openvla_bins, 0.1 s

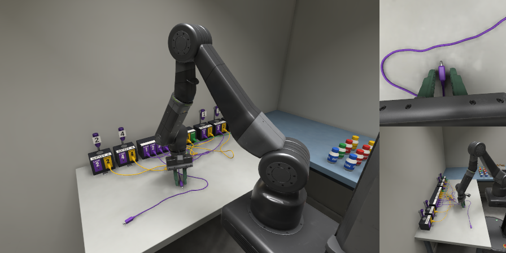R -40 248 843, 7 97 22, -97 11 -21, 27. Base. Camera 585, -2 -91 -40

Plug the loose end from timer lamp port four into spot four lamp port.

128 128 128 128 128 128 62 128 128 128
